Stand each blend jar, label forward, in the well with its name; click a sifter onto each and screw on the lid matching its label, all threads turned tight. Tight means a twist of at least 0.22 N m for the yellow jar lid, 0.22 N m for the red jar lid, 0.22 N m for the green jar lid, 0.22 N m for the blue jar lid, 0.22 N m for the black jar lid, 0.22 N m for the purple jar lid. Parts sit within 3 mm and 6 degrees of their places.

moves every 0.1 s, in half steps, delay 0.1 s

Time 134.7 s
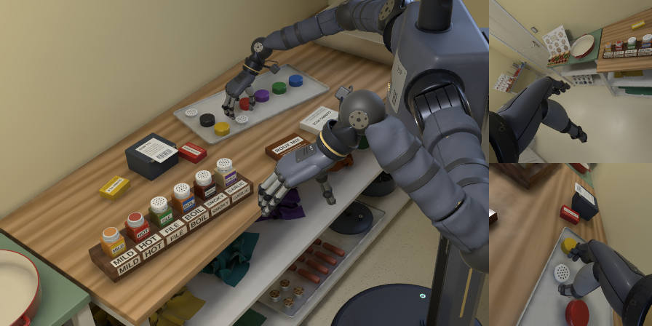C537 R477797710500600500416500445061t515509624i523585625m506585625r490541566l478539560e566717713 L513693474500600500600500500096t515512623i521394624m504394625r487393622l472396602e590697445

hold
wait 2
Re503512497
Re509526492
Re510532488
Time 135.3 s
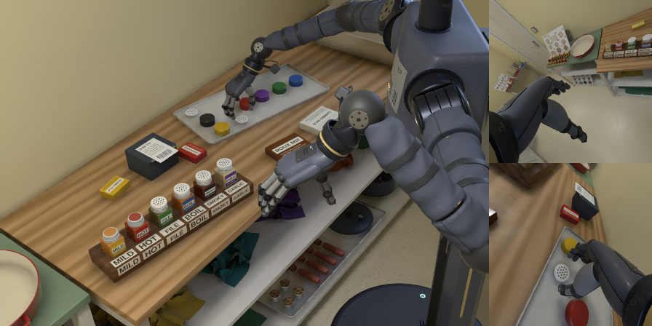C537 R477797710500600500416500445061t515509624i523585625m506585625r490541566l478539560e567719712 L513693473500600500600500500096t515512623i521394624m504394625r487393622l472396602e590697445

Re509534486
Re509534486
Re507536483
Re504538480
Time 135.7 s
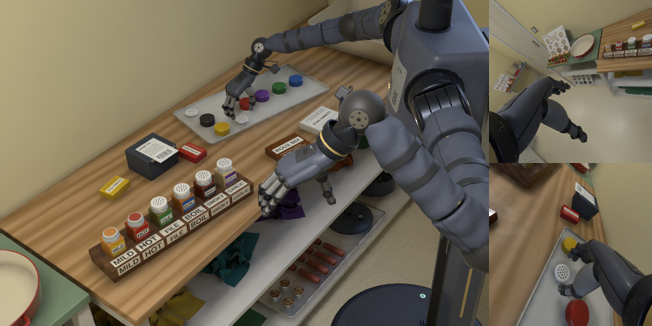C537 R477797710500600500416500445061t515509624i523585625m506585625r490541566l478539560e569727709 L513693473500600500600500500096t515512623i521394624m504394625r487393622l472396602e590697445

Re503538478
Re501540475
Re499540470
Re495538469
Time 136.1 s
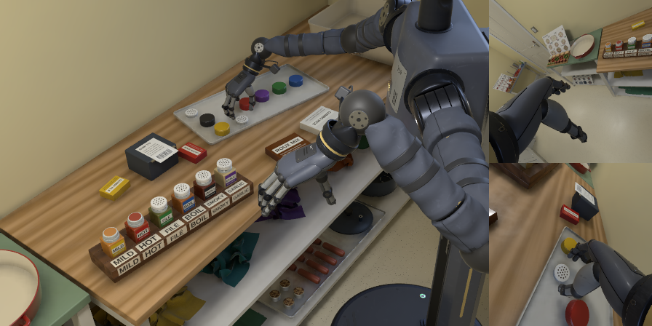C537 R477797710500600500416500445061t515509624i523585625m506585625r490541566l478539560e569735703 L513693474500600500600500500096t515512623i521394624m504394625r487393622l472396602e590697445

Re492538466
Re490538464
Re487534462
Re488524471
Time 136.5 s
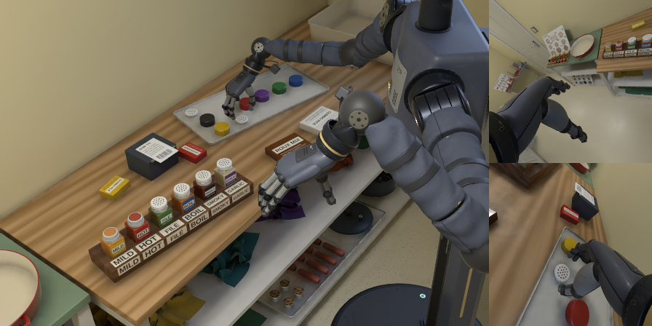C537 R477797710500600500416500445061t515509624i523585625m506585625r490541566l478539560e567744695 L513693473500600500600500500096t515512623i521394624m504394625r487393622l472396602e590697445

hold
hold
hold
R500508500t500506500i500495500m500495500
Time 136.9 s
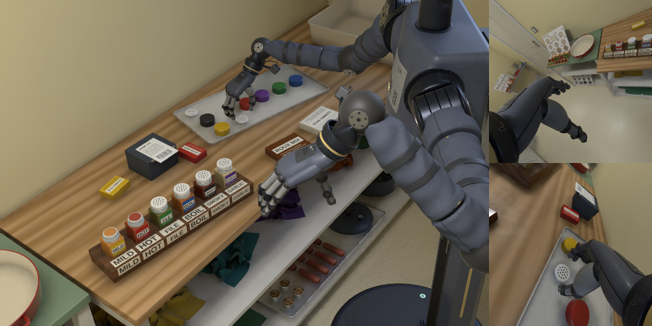C537 R477797710500600500416500445061t515509624i523585625m506585625r490541566l478539560e567745694 L513693474500600500600500500096t515512623i521394624m504394625r487393622l472396602e590697445

R498518499
R498526499i500495500m500495500
R497528501t500504500i500495500m500495500
R500524500501500498500t500504500i500495500m500495500
